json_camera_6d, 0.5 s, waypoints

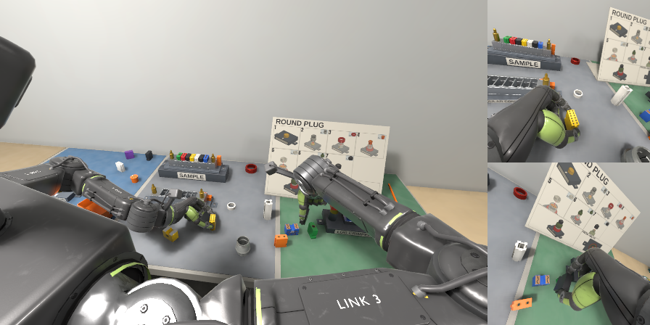R 177 140 673, -2 85 52, 46 -45 76, 19, tips 15 23 124, 16 69 125, 6 45 63, -10 43 56, -22 42 51. L -106 181 745, 73 56 38, 3 53 -85, 22, tips 15 -21 125, 15 -71 126, 7 -45 63, -10 -43 56, -22 -42 50. Base. Camera 1463, 2 -85 -52
{"right": {"position": [0.177, 0.140, 0.673], "rotation": [-0.886, -0.254, 0.388, 0.463, -0.455, 0.761], "gripper": 0.019, "thumb": [0.015, 0.023, 0.124], "index": [0.016, 0.069, 0.125], "middle": [0.006, 0.045, 0.063], "ring": [-0.010, 0.043, 0.056], "little": [-0.022, 0.042, 0.051]}, "left": {"position": [-0.106, 0.181, 0.745], "rotation": [0.678, -0.633, -0.374, 0.028, 0.531, -0.847], "gripper": 0.022, "thumb": [0.015, -0.021, 0.125], "index": [0.015, -0.071, 0.126], "middle": [0.007, -0.045, 0.063], "ring": [-0.010, -0.043, 0.056], "little": [-0.022, -0.042, 0.050]}, "base": [0.000, 0.000, 0.000]}

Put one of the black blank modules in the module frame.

{"right": {"position": [0.177, 0.140, 0.672], "rotation": [-0.881, -0.262, 0.394, 0.473, -0.451, 0.757], "gripper": 0.004, "thumb": [0.016, 0.034, 0.122], "index": [0.016, 0.059, 0.123], "middle": [0.006, 0.045, 0.063], "ring": [-0.010, 0.043, 0.056], "little": [-0.021, 0.041, 0.051]}, "left": {"position": [-0.105, 0.180, 0.746], "rotation": [0.884, -0.405, -0.233, 0.021, 0.532, -0.846], "gripper": 0.034, "thumb": [0.015, -0.013, 0.125], "index": [0.015, -0.080, 0.125], "middle": [0.007, -0.044, 0.073], "ring": [-0.010, -0.041, 0.063], "little": [-0.021, -0.039, 0.056]}, "base": [0.000, 0.000, 0.000]}
